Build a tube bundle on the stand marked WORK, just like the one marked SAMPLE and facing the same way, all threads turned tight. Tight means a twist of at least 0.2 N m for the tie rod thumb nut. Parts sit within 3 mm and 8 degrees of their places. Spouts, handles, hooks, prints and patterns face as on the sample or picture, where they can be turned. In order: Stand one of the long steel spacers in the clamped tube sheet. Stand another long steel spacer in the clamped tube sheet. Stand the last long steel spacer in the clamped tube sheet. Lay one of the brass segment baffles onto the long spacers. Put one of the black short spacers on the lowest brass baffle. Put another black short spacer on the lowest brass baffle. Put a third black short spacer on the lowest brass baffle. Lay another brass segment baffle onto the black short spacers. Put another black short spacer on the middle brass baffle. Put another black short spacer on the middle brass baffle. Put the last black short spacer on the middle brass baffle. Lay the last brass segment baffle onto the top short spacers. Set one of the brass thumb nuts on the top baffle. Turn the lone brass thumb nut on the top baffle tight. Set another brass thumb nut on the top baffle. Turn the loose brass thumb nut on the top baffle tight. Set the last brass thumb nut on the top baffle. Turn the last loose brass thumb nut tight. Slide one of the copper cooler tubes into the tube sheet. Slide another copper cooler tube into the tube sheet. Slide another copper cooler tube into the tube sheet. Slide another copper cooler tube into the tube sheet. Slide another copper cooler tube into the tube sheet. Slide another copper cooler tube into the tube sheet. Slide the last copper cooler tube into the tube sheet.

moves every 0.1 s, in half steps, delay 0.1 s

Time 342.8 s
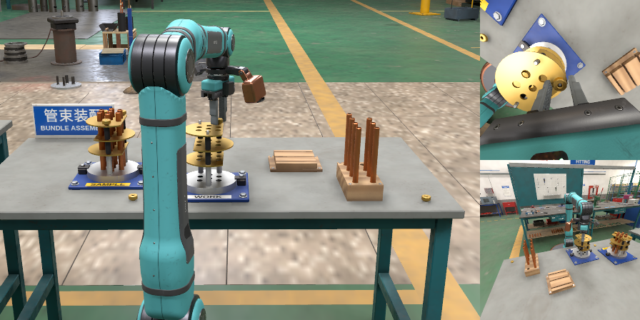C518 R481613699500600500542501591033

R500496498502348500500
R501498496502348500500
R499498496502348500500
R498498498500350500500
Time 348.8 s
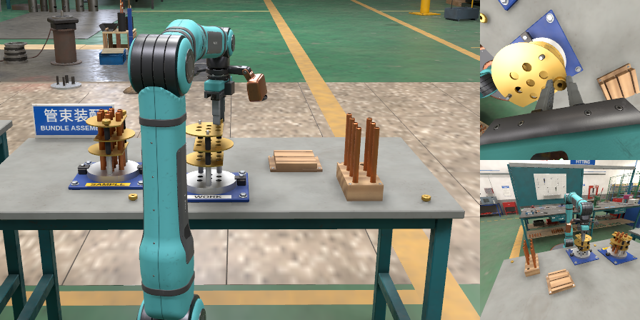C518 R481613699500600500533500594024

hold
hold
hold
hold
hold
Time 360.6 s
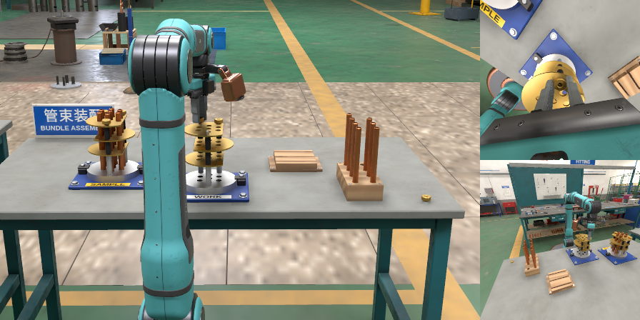C518 R467612699501600500561499579025

R499500494500638500500
R499500494500600500500
R499500494500558500500
hold
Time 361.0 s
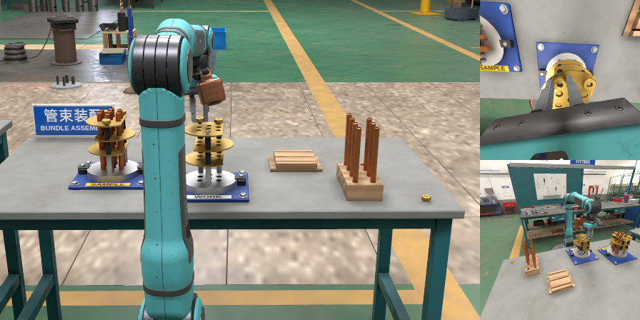C518 R467612699501600500596499528025

hold
hold
hold
R498498498500500500500
hold
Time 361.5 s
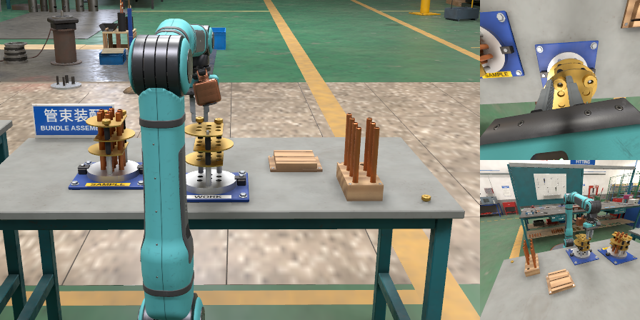C518 R467612699501600500599499517025

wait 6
R498498498500500500510
R498498498500500500508
hold
R501498496498472500500
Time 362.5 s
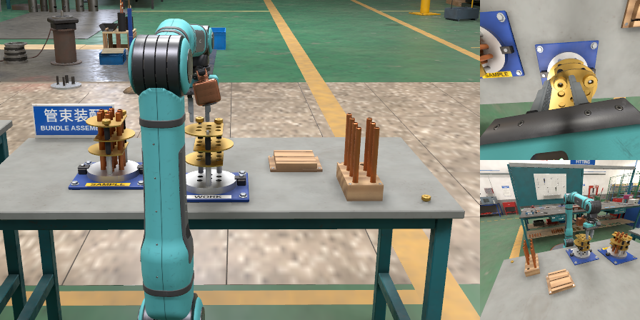C518 R467612699501600500599499517035

R501498496498426500500
R501498496498386500500
R499498496500362500500
R499498496500354500500
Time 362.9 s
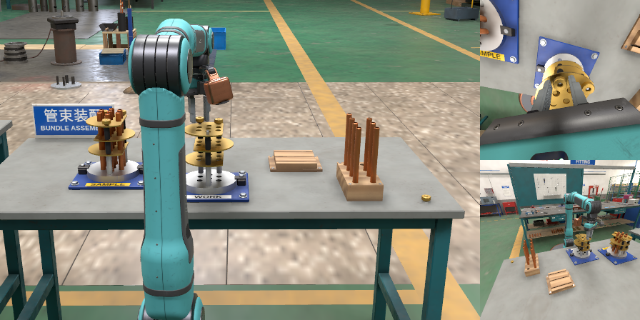C518 R467612699501600499584500554033

R498498498500350500500
R500498498500348500500
R500498498502348500500
R500498498502348500500
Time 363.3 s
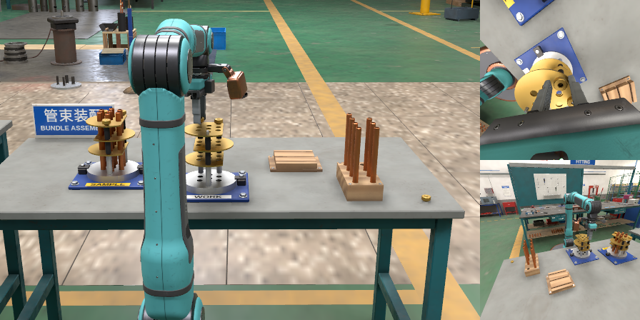C518 R467612699501600499528500596033

R498496498502348500500
R498496498500348500500
R498496498500350500500
R498498498500350500500
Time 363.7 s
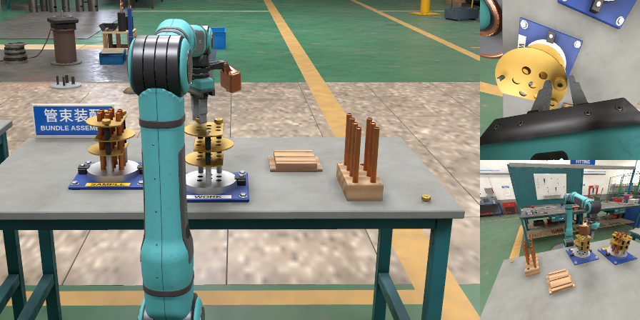C518 R467612699501600500439500579033

R500498498502350500500
R500498498502348500500
R500496498502348500500
R498496498500348500500
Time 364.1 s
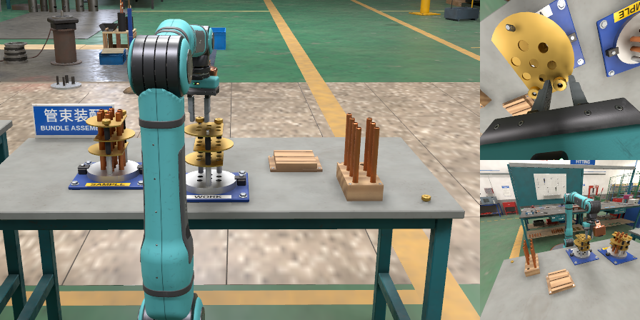C518 R467612699500600501400500509033

R498496498500348500500
R498498498500348502500
R498498498500348502500
R500498498500348500500
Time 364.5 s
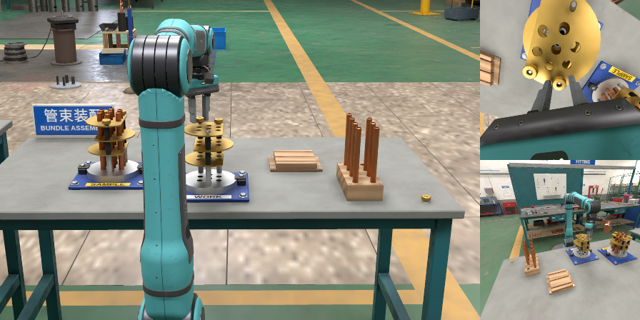C518 R467612699500600501420500440033

R500498498500350500500
R500498498500350500500
R500498498500348500500
R500496498500348500500
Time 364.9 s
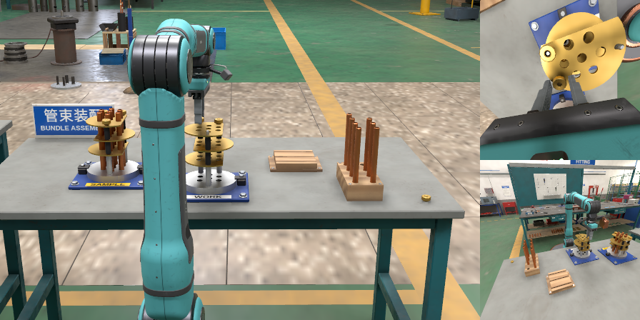C518 R467612699499600500501500400033

R498496498500348500500
R498496498500348500500
R498498498500350500500
R500498498500378498500
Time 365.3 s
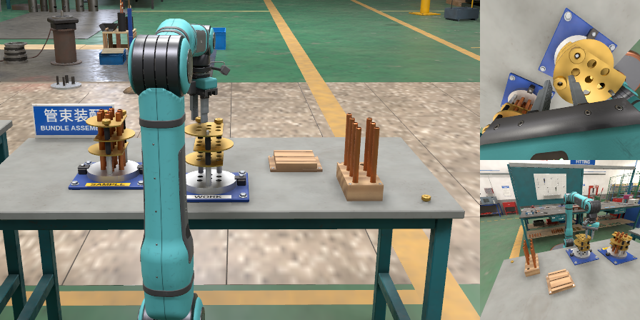C518 R467612699499600499575500434033

R500498498500422498500
hold
R498498498498486500467
hold
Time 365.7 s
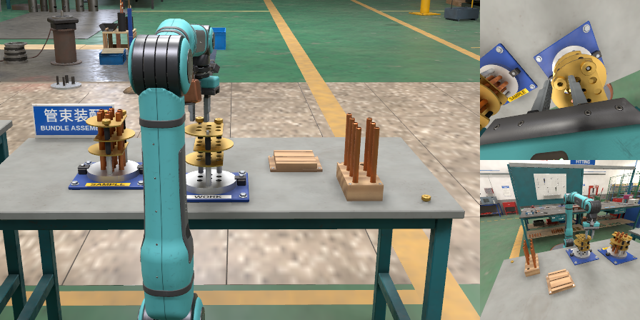C518 R467612699500600499596500472033

R498498498500500500500
R498498500
hold
R498498500500530500500
R498498500500574500500
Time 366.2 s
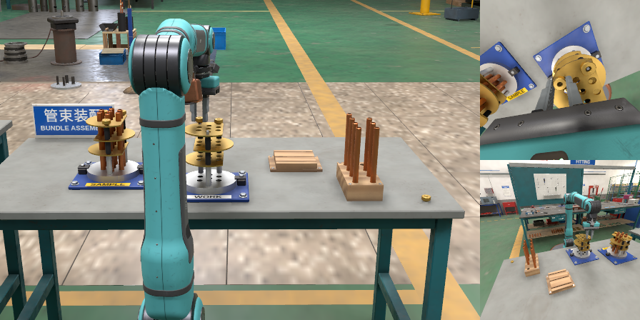C518 R467612699500600499596500472023

R498498500500614500500
R498498500500638500500
R498498500500648500500
R498498500500652500500
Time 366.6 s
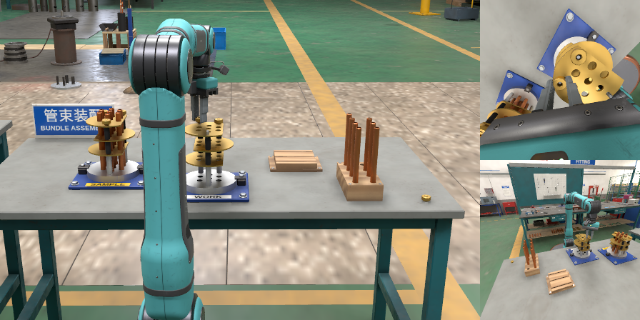C518 R467612699499600499564500424023

R498498500500654500500
R498498500500654500500
R498498498500654500500
R498498498500654500500
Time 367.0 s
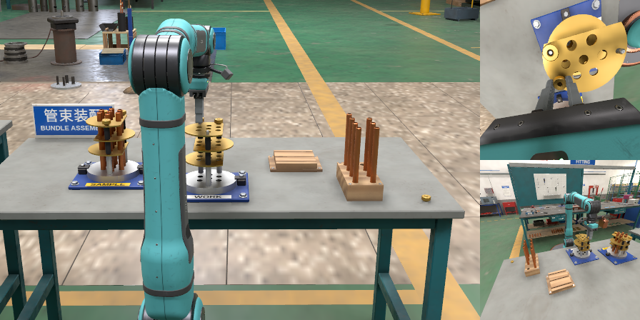C518 R467612699499600500487500401023

R498498498500654500500
R498498498500654500500
R498498498500654500500
R498498498500654500500
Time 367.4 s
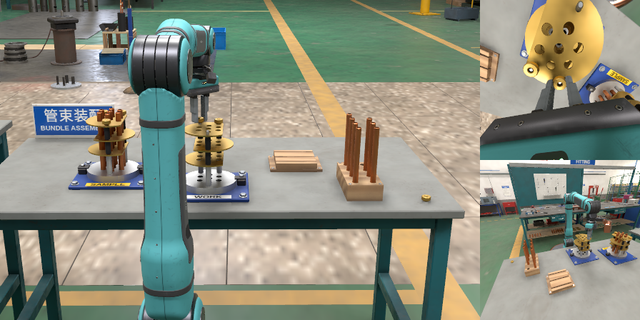C518 R467612699499600501418500443023

R498498498500652500500
R498498498500652500500
R498498498500654500500
R498498498500654500500
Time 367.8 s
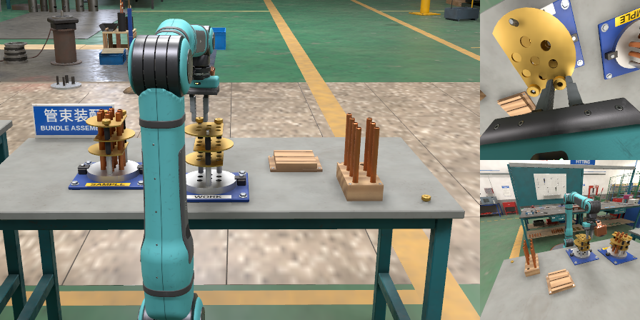C518 R467612699500600501402500522023

R498498498500654500500
R496498497500654500500
R496498497500654500500
R496498497500654500500
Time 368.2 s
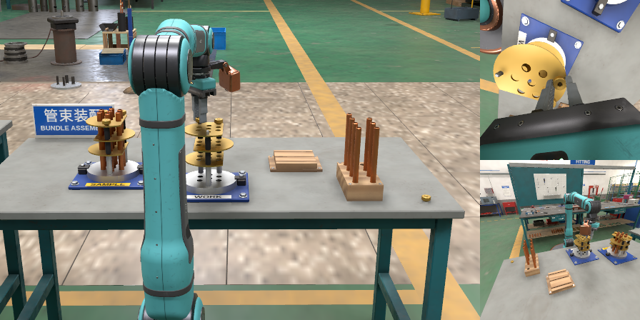C518 R467612699501600501442500582023

R496498497500652500500
R496498497500652500500
R496498497500654500500
R496498497500654500500
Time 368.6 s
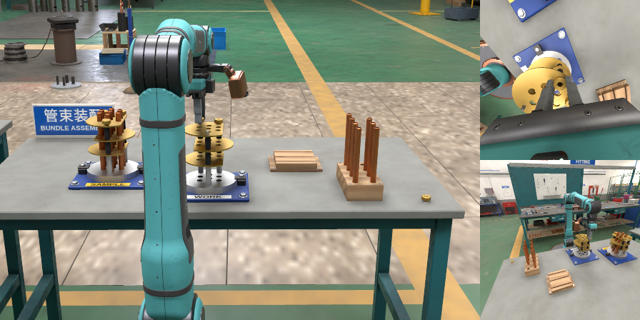C518 R467612699501600500531500595023

R496498497500654500500
R496498499500652500500
R496498499500624500500
R496498499500580500500
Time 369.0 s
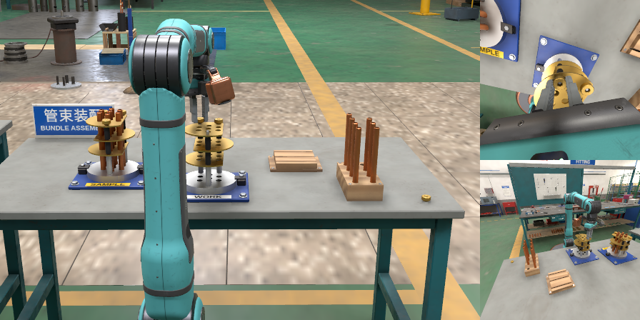C518 R467612699501600499587500550023

hold
hold
hold
hold
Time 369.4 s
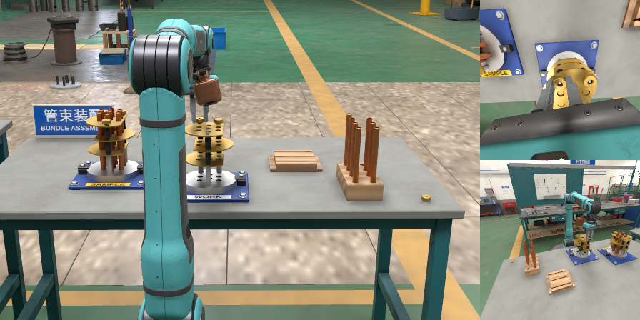C518 R467612699501600499598500518023

R498498498500500500500
hold
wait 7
R498498498500500500510
hold
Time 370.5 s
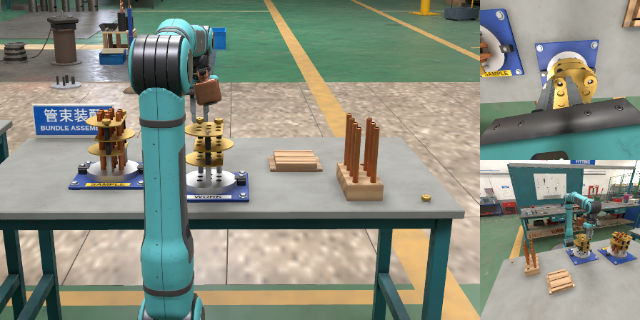C518 R467612699500600499598500518025

hold
hold
R500496498500488500500
R500498498500446500500
R498498500500402500500
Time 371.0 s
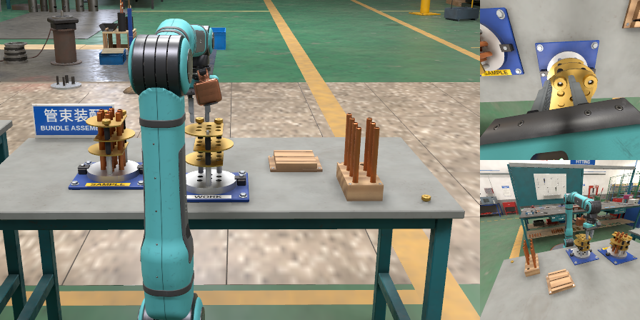C518 R467612699500600498598500521033

R498498500502370500500
R498498500502356500500
R500498498502352500500
R500498498500350500500
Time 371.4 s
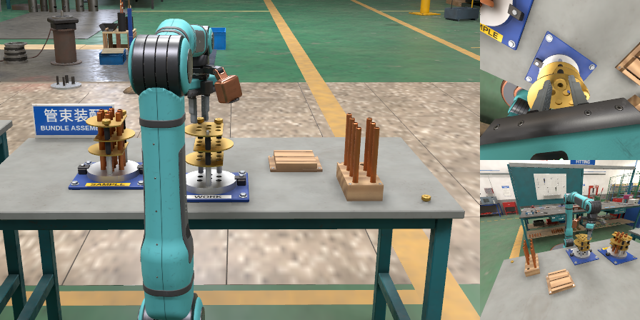C518 R467612699501600499570500571033

R500498498500350500500
R498498498500348500500
R498496498502348500500
R498496498502348500500
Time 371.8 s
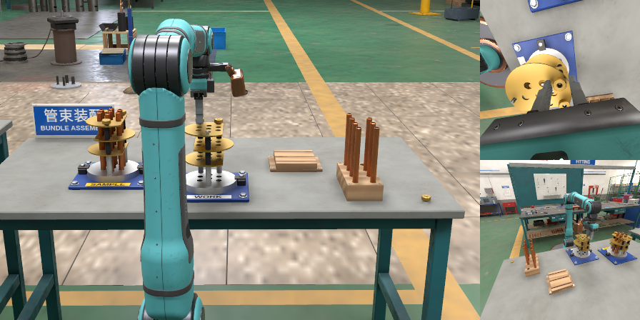C518 R467612699501600500485501599033

R500496498502348500500
R500498498502348500500
R498498498502348500500
R498498498502350500500
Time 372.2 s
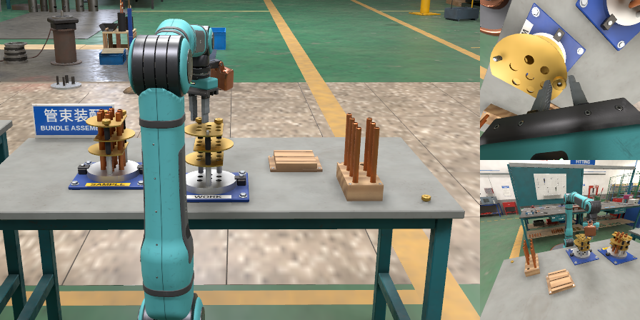C518 R467612699500600501416500555033

R498498498502350500500
R500498498500348500500
R500498498500348500500
R498498498500348500500
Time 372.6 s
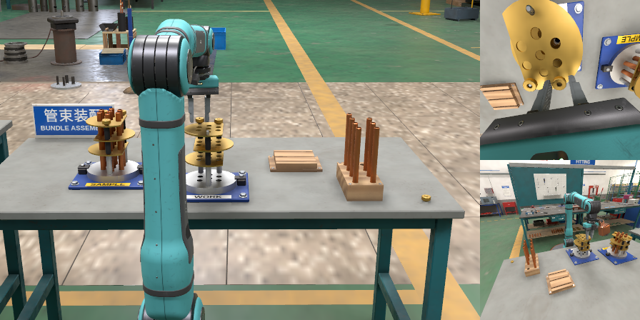C518 R467612699500600501403500475033

R499498496500348500500
R499496496500348500500
R501496496500348500500
R500498498500350502500
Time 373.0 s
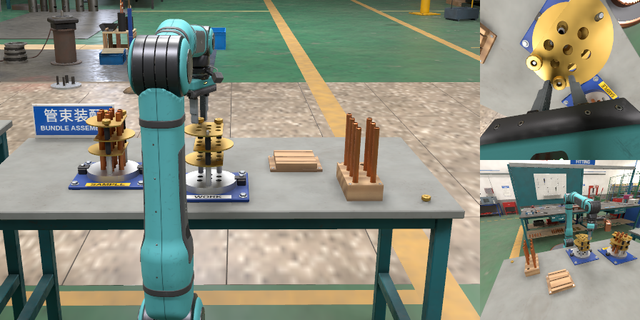C518 R467612699499600501453500412033

R500498498500350502500
R500498498500350500500
R500498498500348500500
R500498498500348500500
